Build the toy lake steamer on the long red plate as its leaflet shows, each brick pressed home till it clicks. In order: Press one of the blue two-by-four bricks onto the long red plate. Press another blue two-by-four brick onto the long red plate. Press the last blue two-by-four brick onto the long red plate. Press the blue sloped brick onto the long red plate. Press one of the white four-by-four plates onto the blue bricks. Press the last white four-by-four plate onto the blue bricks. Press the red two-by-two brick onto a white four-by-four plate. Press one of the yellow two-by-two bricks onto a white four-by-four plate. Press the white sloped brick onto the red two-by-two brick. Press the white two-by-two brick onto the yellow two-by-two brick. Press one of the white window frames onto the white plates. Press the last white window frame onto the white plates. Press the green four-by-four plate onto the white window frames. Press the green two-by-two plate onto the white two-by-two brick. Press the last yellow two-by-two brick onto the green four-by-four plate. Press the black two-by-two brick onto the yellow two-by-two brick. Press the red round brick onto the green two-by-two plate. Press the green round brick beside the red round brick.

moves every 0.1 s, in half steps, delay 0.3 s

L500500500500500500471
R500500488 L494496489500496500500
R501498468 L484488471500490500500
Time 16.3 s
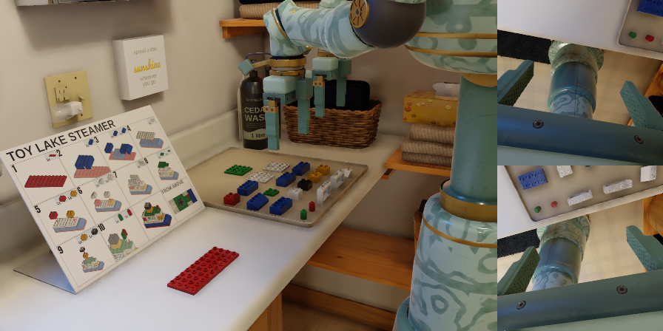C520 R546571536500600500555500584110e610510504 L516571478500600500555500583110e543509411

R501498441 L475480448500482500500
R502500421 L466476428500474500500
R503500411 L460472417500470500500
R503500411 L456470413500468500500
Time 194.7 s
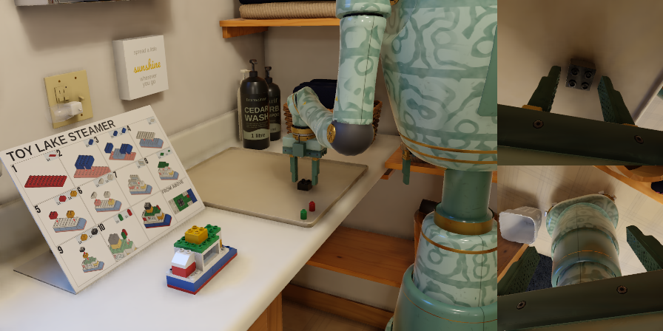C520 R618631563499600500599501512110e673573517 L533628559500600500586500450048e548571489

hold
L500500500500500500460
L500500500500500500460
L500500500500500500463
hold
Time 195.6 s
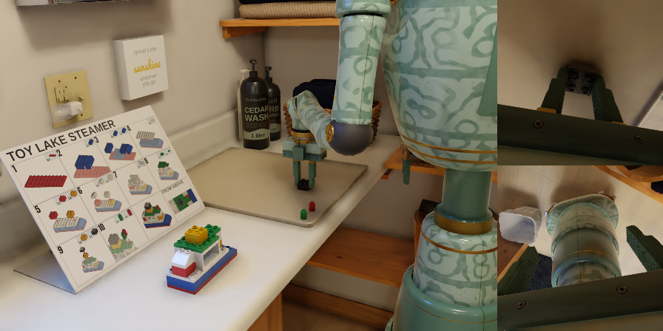C520 R618631563499600500599501512110e673573517 L533629559500600500586500450030e548571489

L455468425
L448476415
L446480413
L446480415e486468429
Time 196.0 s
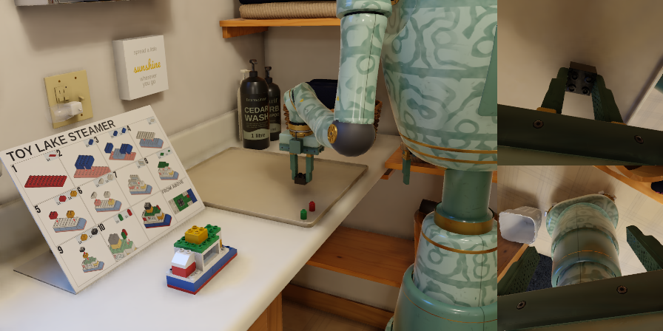C520 R618631563499600500599501512110e673573517 L528621551500600500586500450030e547569480

L448480413e490466432
L448480413500498500500e490462432
L446480413e489458436
L446480415e493456440
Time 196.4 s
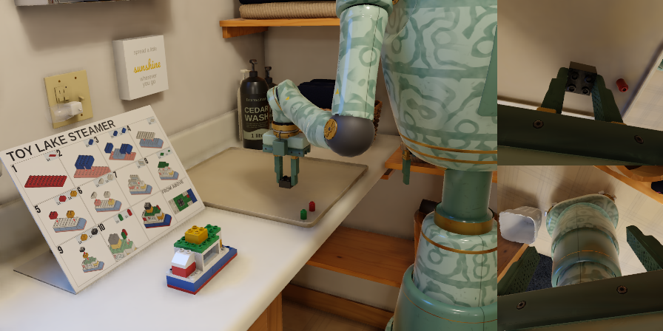C520 R618631563499600500599501512110e673572517 L516616533500600500586500450030e543562464

L446482413e496456447
L446482413e499458451
L448480413e501460456
L448480413e502460460
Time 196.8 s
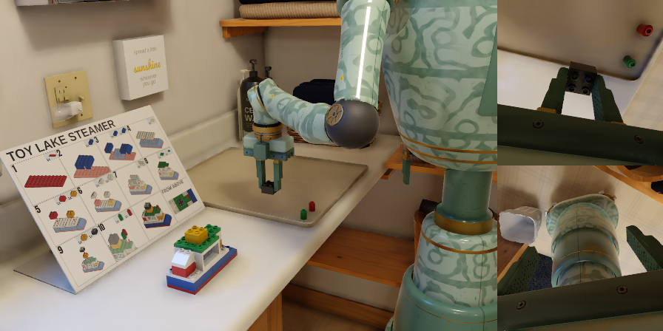C520 R617631563499600500599501512110e673572517 L504612514500600500587500450030e541553451

L448480415500498502500e503464468
L446480415e509480481
L448480413e511494494
L448480413e505494495
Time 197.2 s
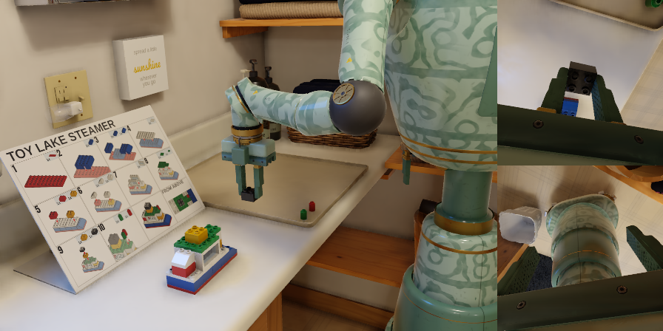C520 R618631563499600500599501512110e673572517 L492608496501600501587500451030e542544442

L448480413e500500502
L448482413498498500500e492500501
L451486420e482492497
L456490431
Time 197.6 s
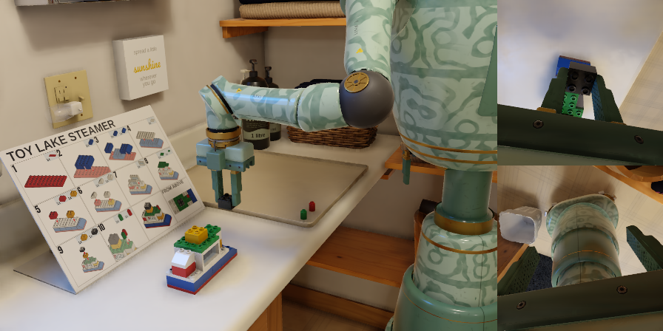C520 R618631563499600500599501512110e673573517 L482604479500600501587500451030e543543441

L467498449
L482512469
L492514487
L498508498
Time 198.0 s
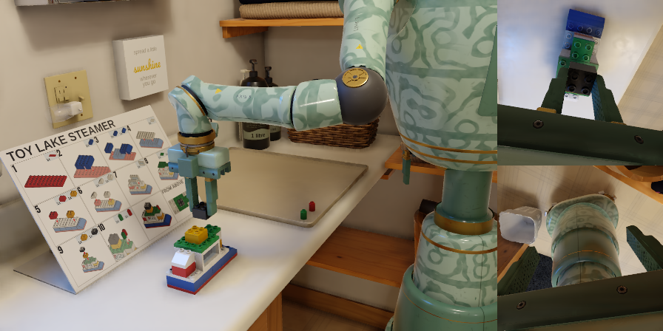C520 R617631563499600500599501512110e673572517 L470600461501600501588500452030e539541440

hold
hold
hold
L500504500
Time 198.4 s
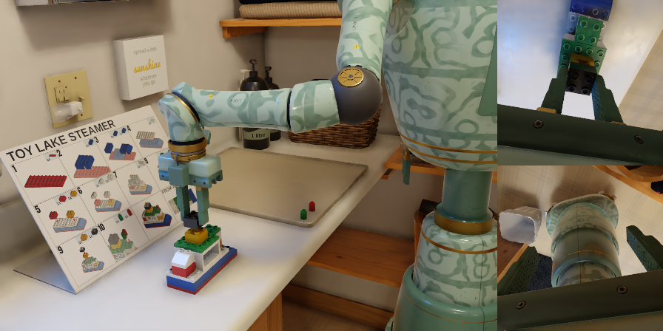C520 R618631563499600500599501512110e673572517 L469603458500600500588500452030e539542441

L500510500
L500510500498500502500
L500506500
L500504498500500500500
hold
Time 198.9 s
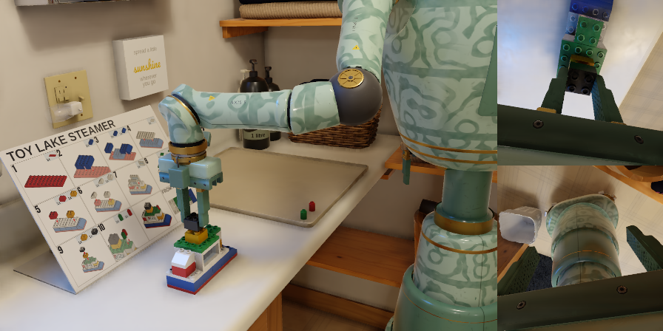C520 R618631563499600500599501512110e673572517 L469604458500600500588500452030e539543441

L500506500
L500510500
L500514500
L500520500
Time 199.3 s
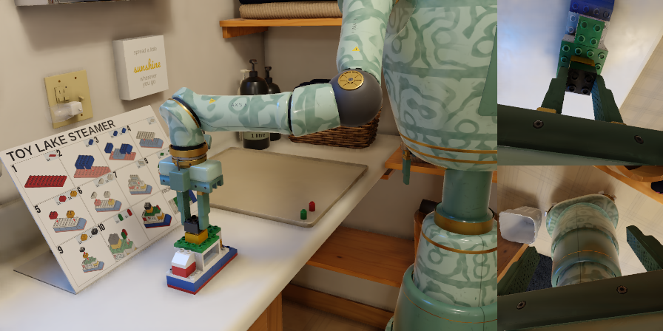C520 R618631563499600500599501512110e673572517 L469605458500600500588500452030e539543442

hold
hold
L500508500
L500502500
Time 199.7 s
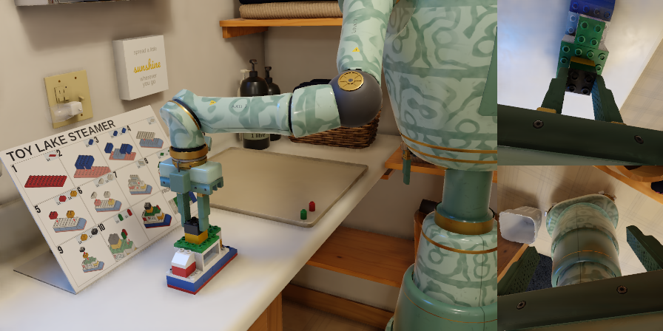C520 R618631563499600500599501512110e673572517 L469606458500600500588500452030e539543442

hold
hold
hold
L500502500500500500511
hold
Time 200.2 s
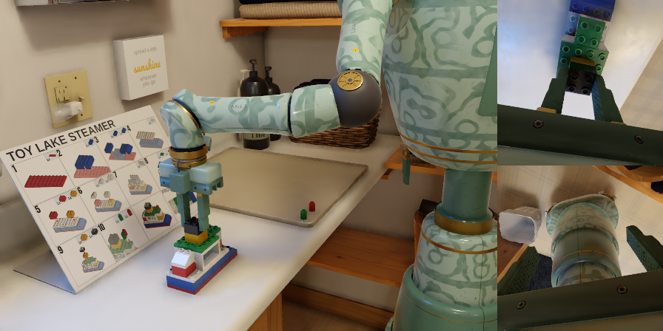C520 R618631563499600500599501512110e673573517 L469606458500600500588500452030e539543442

hold
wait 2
L500498500e496484487
Le491468478
L502488500
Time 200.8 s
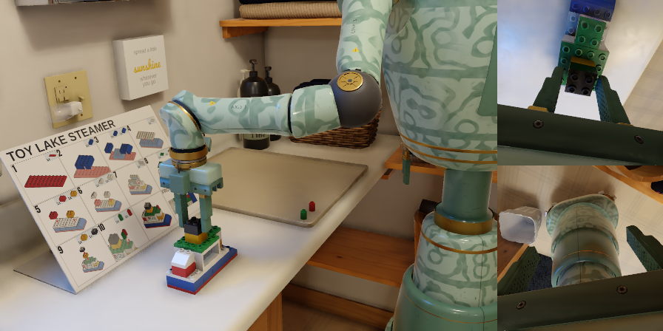C520 R618631563499600500599501512110e673572517 L469606458500600500588500452041e539543442

L502468500e501486490
L511456510500494500500e512504498
L526462528500480500500e525520508
L542478543500468500500e532528513
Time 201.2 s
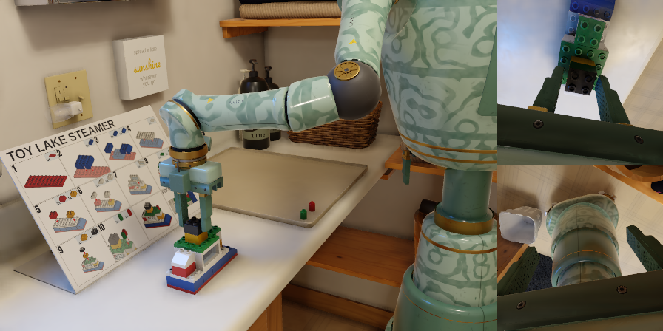C520 R617631563499600500599501512110e673572517 L469604458500600499588500452041e538538438

L549494550500462500500e535522511
L553506554500460498500e531518509
L554514557502462498500
L554518557502462498500
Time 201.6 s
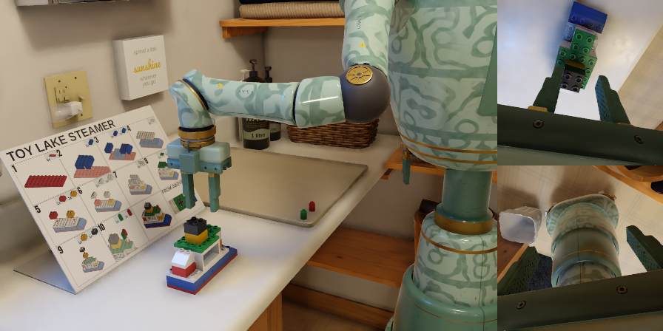C520 R618631563499600500599501512110e673572517 L475597464499600499594501467041e545543440

L553516554500462498500
L553516554500462498500e530522519
L553516554500462500500e533526523
L553516554500462500500e533526525
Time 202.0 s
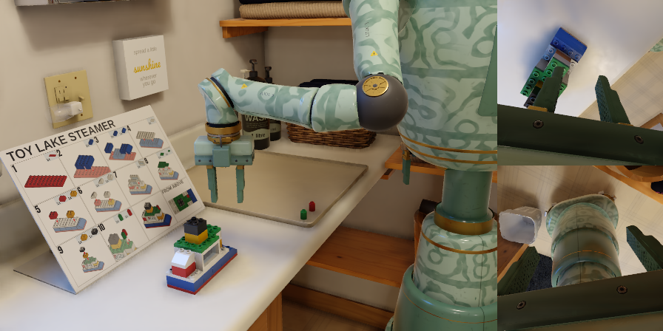C520 R618631563499600500599501512110e673573517 L487600476500600500600500496041e551546442

L553516554502462498500e532526527
L553516554502462498500e534526531
L553518554500462500500e530520527
L553516552500462500500
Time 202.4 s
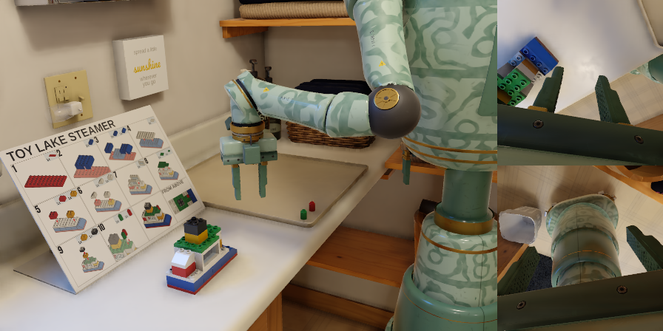C520 R618631563499600500599500512110e673573517 L497604486499600499598501521041e557550446

L551516552500462498500
L551516554500462498500e524516526
L553516554500462500500e511506510
L553516554500462500500e505502505
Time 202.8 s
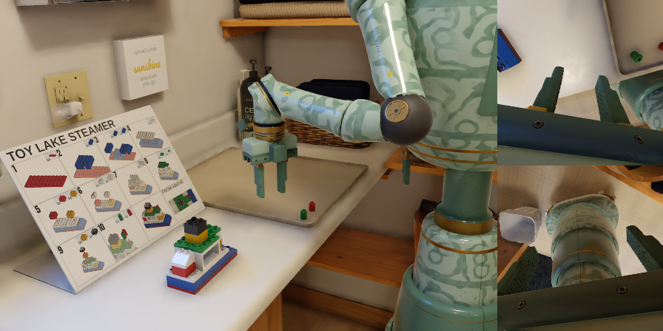C520 R618631563499600500599501512110e673573517 L510608499500600500586500551041e566557455

L553516554502462498500e505504509
L551516552502464498500e501506510
L546518547500466500500e497508510
L539518540500474500500e495508509
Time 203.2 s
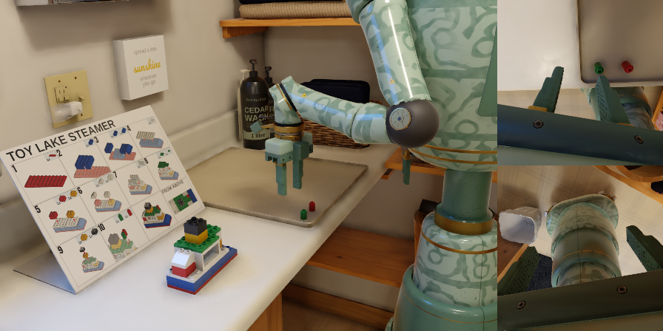C520 R618631563499600500599501512110e673572517 L521611511500600499567501574041e568558457

L528520528500486500500e501506510
L518518517502494498500
L509510507
hold
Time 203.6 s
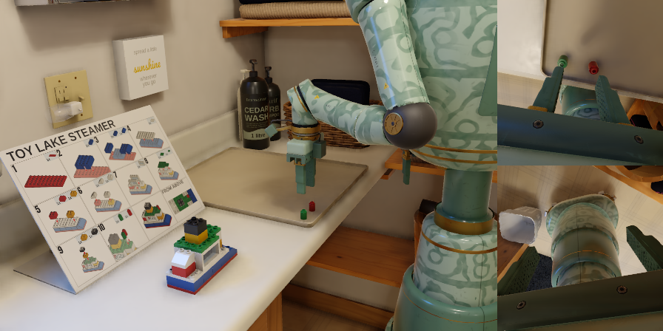C520 R618631563499600500599501512110e673572517 L530615521500600499550501587041e568560459

L500498500500500500500
hold
L500500500
L502510502500500500491
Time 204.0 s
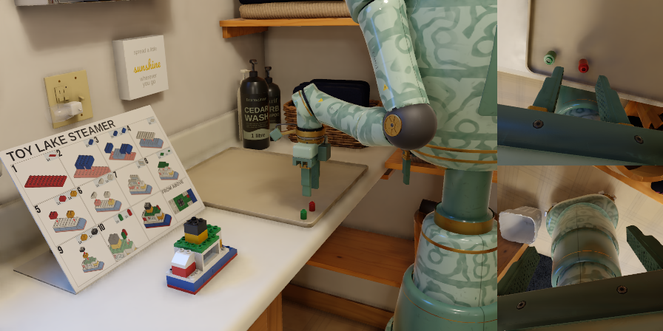C520 R618631563499600500599501512110e673572517 L532617522500600500548500588041e569560460

L505530505
L505542507
L503542505
L502534500
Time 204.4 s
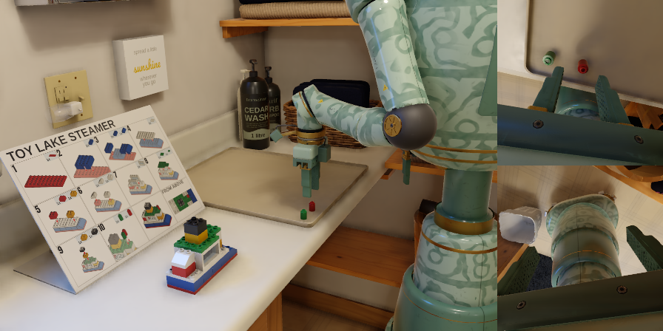C520 R618631563499600500599501512110e673572517 L533620523500600500548500588032e568560460

L500522500
L500512500
hold
hold
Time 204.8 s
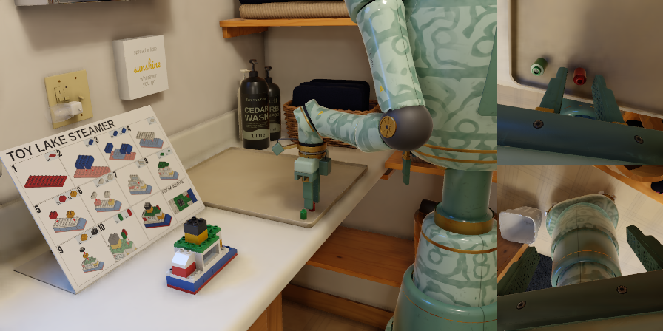C520 R618631563499600500599501512110e673572517 L533628523500600500548500588032e567561461

L500500498
hold
hold
L500500500500500500468
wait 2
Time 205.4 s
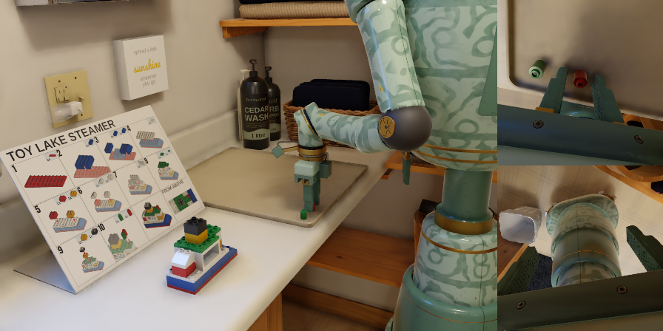C520 R618631563499600500599501512110e673572517 L533629523500600500548500588032e567561461

hold
L498488500
L496468497
L484454485
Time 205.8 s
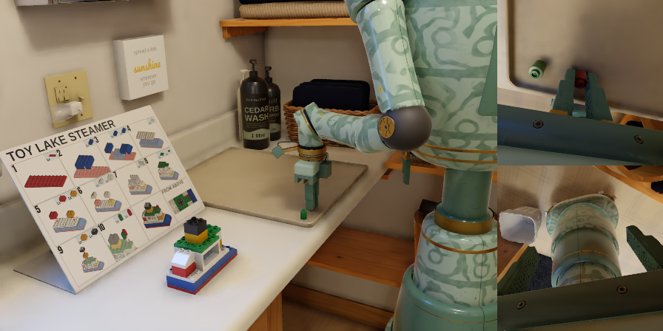C520 R618631563499600500599501512110e673572517 L533629523500600500548500588014e567561461

L459452462
L438458444
L425468432
L421476430
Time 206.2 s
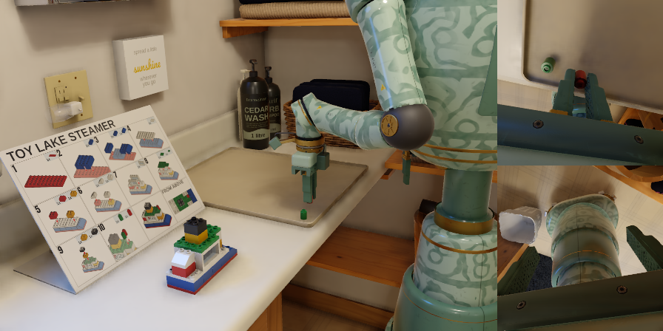C520 R618631563499600500599501512110e673572517 L529620520500600500548500588014e566559458

L419478429
L419476429
L419476429
L419478429
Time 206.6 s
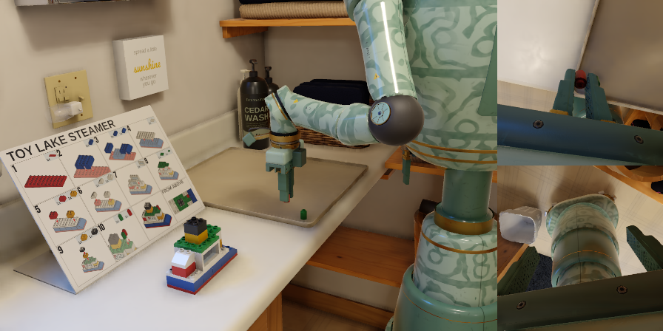C520 R617631563499600500599501512110e673572517 L514615507501600500548499588014e559555451

L419478429e465472477
L421478430
L420478427e471486492
L423482432e477500505
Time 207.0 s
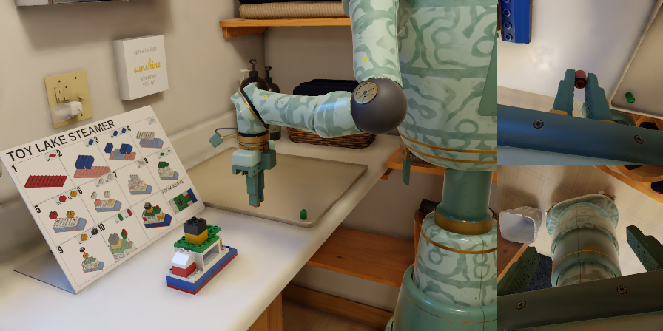C520 R618631563499600500599501512110e673572517 L496610491501600500548499588014e549547443

L434488440e477502507
L450496454
L472510472
L488514488
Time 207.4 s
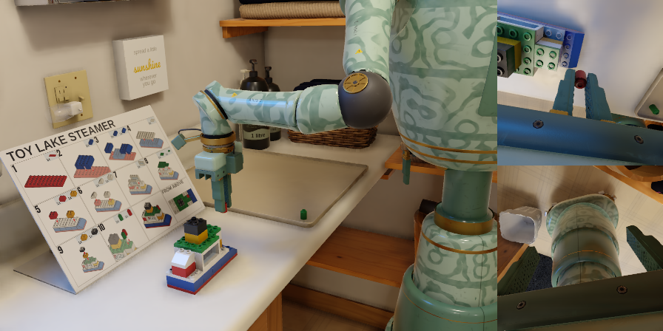C520 R617631563499600500599501512110e673572517 L478605475501600501548499588014e541543441

L496510497
hold
hold
hold
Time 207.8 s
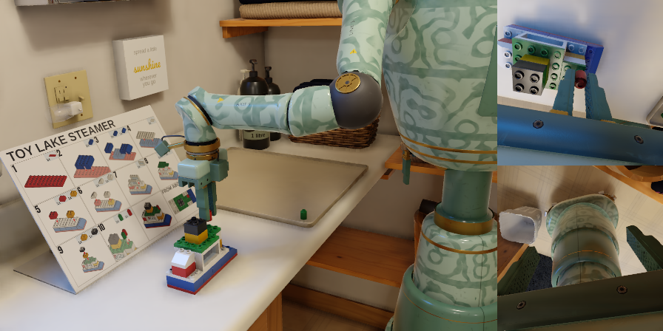C520 R618631563499600500599501512110e673573517 L474607471500600500548500588014e539544442

L500506498
L500512498498500500500
L502512498
L500506500
L500504500
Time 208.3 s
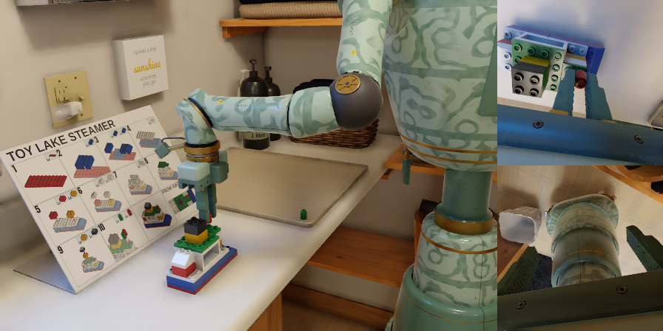C520 R618631563499600500599501512110e673573517 L474609471500600500548500588014e539545443

L500504500
L500506500
L500508500
L500508500
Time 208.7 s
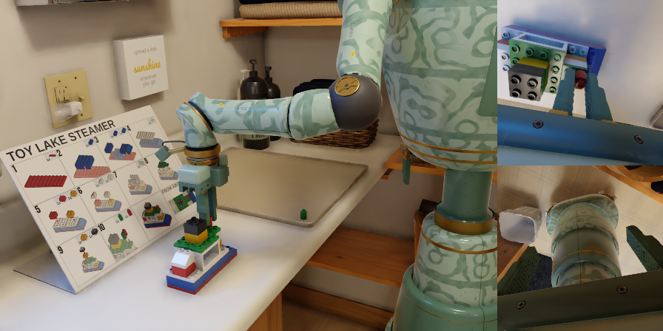C520 R618631563499600500599501512110e673573517 L474610471500600499548500588014e539545443

L500508500
hold
hold
L500504500
L500502500
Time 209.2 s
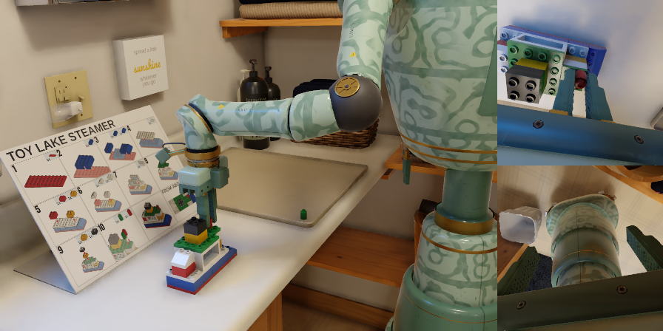C520 R618631563499600500599501512110e673573517 L474611471500600499548500588014e539545444

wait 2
L500502500500500502510
hold
L500502500500500500500
hold
L502486500
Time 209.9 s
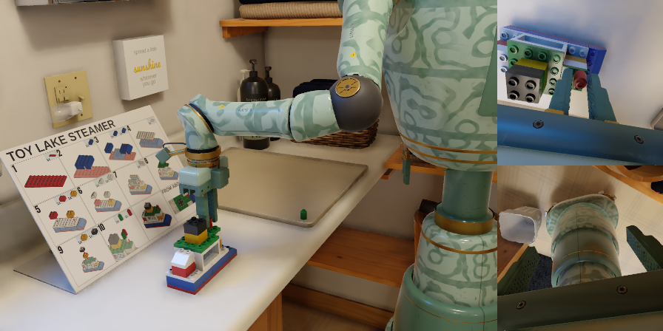C520 R618631563499600500599501512110e673573517 L474611471500600499548501588024e540545444

L502466500
L516458513e506484485
L543462535e522490487
L567480552e533500493
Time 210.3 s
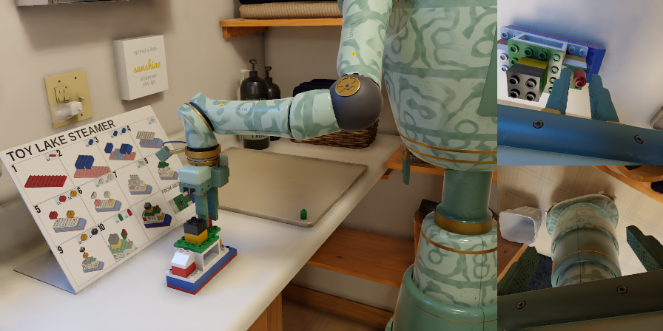C520 R618631563499600500599501512110e673573517 L474608471500600499548501588024e539544442

L578502560e540512502
L581516565e543520510
L581522565e544524517
L581524565e545528521
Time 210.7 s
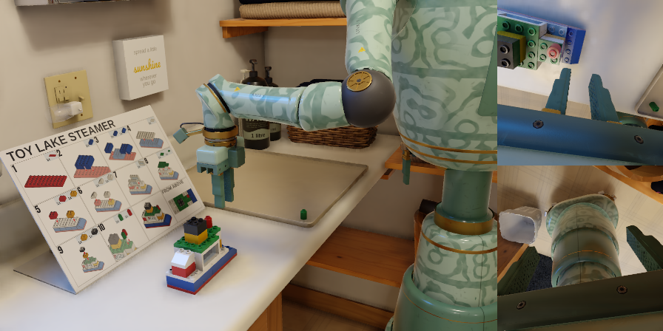C520 R618631563500600500599500512110e673572517 L484603479499600499548501588024e544543440

L581522565e547528525
L583522567e546528529
L581522567502500498500e548528533
L578522562
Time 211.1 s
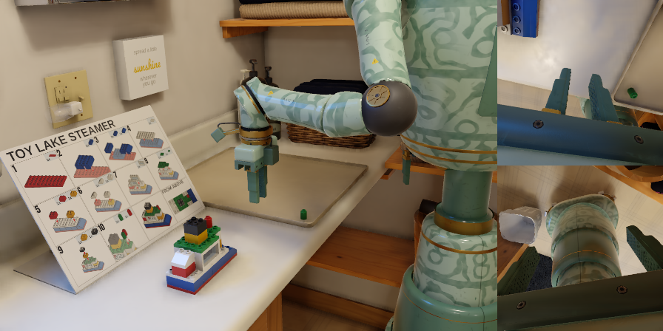C520 R618631563499600500599501512110e673573517 L502608493499600499548501588024e554548444

L571522555
L558524545
L538524530
L522518517
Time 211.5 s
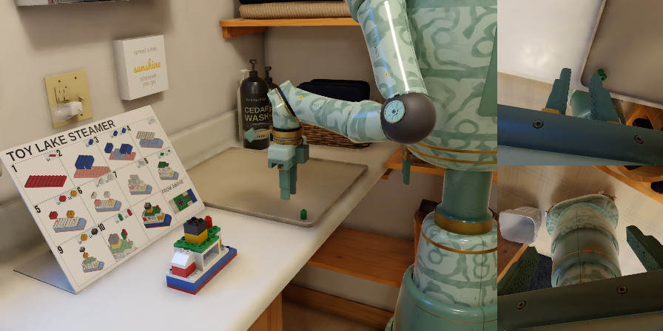C520 R618631563499600500599501512110e673573517 L521613508500600500548500588024e567555452

hold
hold
L500500500
L500500500
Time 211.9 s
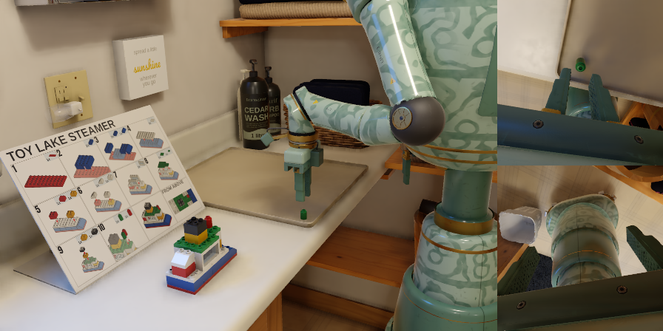C520 R618631563499600500599501512110e673573517 L527617513500600500548500588024e570556455

L500512500500500500508
L500532498
L500542500
L500540500
L500532500
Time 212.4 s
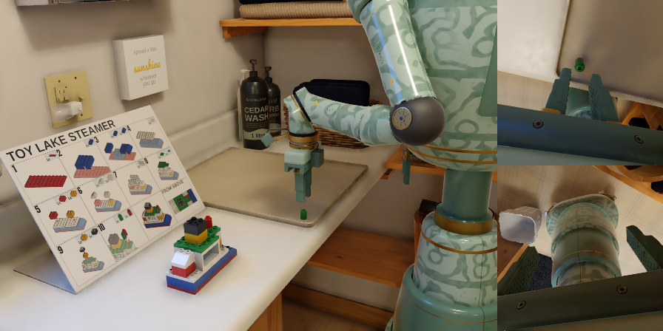C520 R618631563499600500599501512110e673573517 L527619512500600500548500588032e570557455

L500522500
L500512500
hold
hold
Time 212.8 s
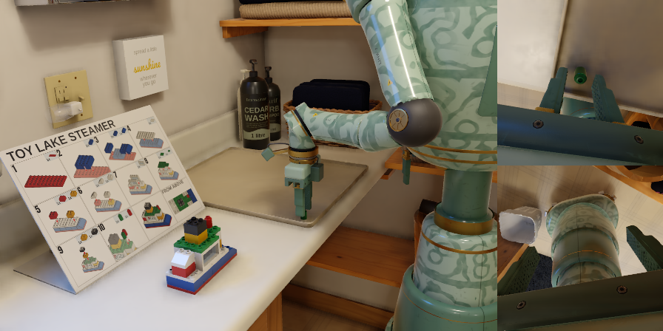C520 R618631563499600500599501512110e673573517 L527627512500600500548500588032e569557456

hold
L500500500500500500468
hold
hold
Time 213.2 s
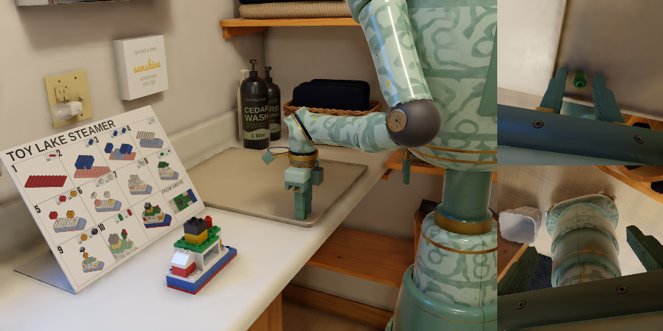C520 R618631563499600500599501512110e673573517 L527628512500600500548500588032e569557456

hold
L498490498
L493470493
L477456478
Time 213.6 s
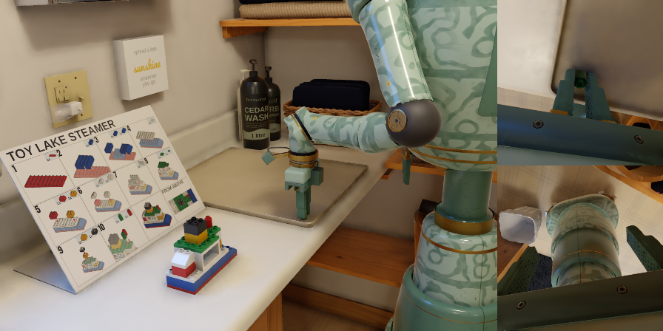C520 R618631563499600500599501512110e673573517 L527629512500600500548500588014e569557456

L454454457
L436458442
L427464435
L425466432
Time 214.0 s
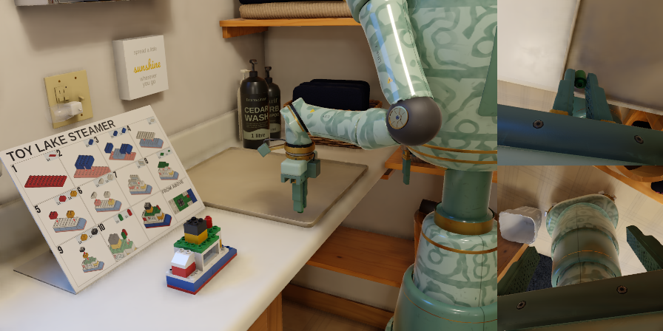C520 R618631563499600500599501512110e673573517 L523622509500600500548500588014e568556454

L425466432
L423466432e458466470
L423466432e463472476
L425466432e473488492
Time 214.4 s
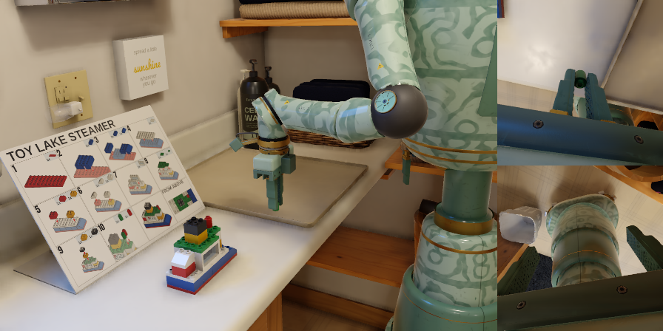C520 R618631563499600500599501512110e673573517 L505613493500600500548500588014e556548443

L425466432e474496498
L428470437e475504506
L438478444e473504506
L454492459e477500505
